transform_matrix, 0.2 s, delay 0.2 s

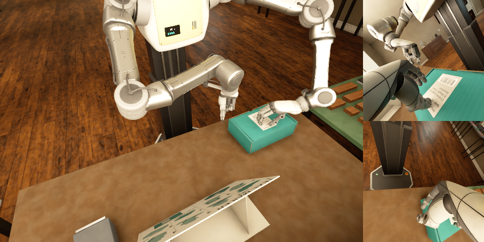R 432 31 960, 24 -25 -94, -66 67 -34, 7, tips 16 34 134, 17 67 135, 7 47 81, -11 43 71. L 511 209 909, -20 -36 -91, 43 80 -42, 42, tips 14 -23 134, 25 -81 135, 6 -81 136, -11 -81 132. Base. Camera 975 -379 1595, -67 26 -70, 43 90 -8
right matrix: -0.711 -0.660 0.241 0.432 -0.703 0.668 -0.245 0.031 0.001 -0.343 -0.939 0.960; gripper: 0.007; thumb: 0.016 0.034 0.134; index: 0.017 0.067 0.135; middle: 0.007 0.047 0.081; ring: -0.011 0.043 0.071
left matrix: -0.880 0.432 -0.198 0.511 0.475 0.801 -0.365 0.209 0.001 -0.415 -0.910 0.909; gripper: 0.042; thumb: 0.014 -0.023 0.134; index: 0.025 -0.081 0.135; middle: 0.006 -0.081 0.136; ring: -0.011 -0.081 0.132
base: 0.000 0.000 0.000

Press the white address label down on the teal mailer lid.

right matrix: -0.711 -0.660 0.240 0.432 -0.703 0.668 -0.245 0.031 0.001 -0.343 -0.939 0.961; gripper: 0.030; thumb: 0.013 0.018 0.134; index: 0.016 0.084 0.135; middle: 0.007 0.047 0.080
left matrix: -0.950 0.283 -0.130 0.489 0.311 0.882 -0.353 0.269 0.015 -0.376 -0.926 0.947; gripper: 0.073; thumb: 0.011 -0.006 0.133; index: 0.025 -0.094 0.135; middle: 0.006 -0.094 0.135; ring: -0.011 -0.095 0.132
